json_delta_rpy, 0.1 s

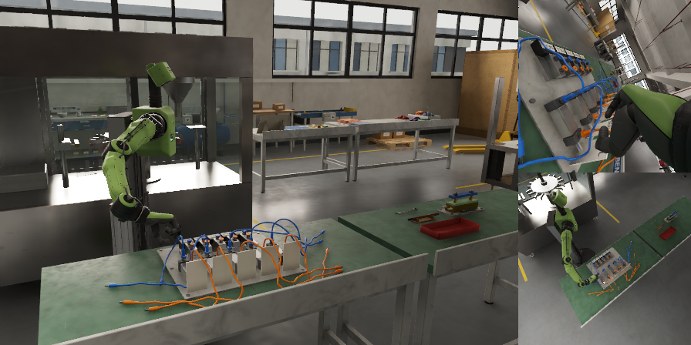R 322 -669 1019, 48 -13 -87, 62 75 24, 9, tips 17 30 106, 18 64 108, 7 44 74, -10 41 66. Base. Camera 754 -2031 1629, -9 97 -24, 100 9 1

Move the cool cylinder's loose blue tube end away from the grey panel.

{"arm": {"position": {"x": -7.2, "y": -3.1, "z": -14.1}, "rotation": {"roll": 0.5, "pitch": 2.0, "yaw": -3.4}}}
